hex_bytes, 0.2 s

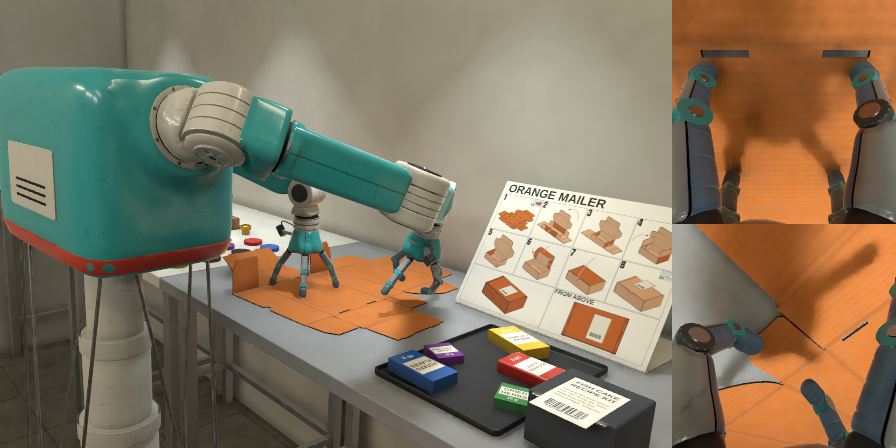R 181 405 1242, -15 98 15, -70 -21 68, 46, tips 0 -30 111, 96 0 108, 0 30 111, -96 0 109. L -57 433 1334, -1 100 1, -1 -1 100, 126, tips 0 73 123, 73 0 123, 0 -73 123, -73 0 123. Base. Camera 448, 1 21 98, 100 -4 0

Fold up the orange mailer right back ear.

800800800800800800A18800800800800800800800800800800800800804805852800800800000800800800800800800800800800800800800800800800
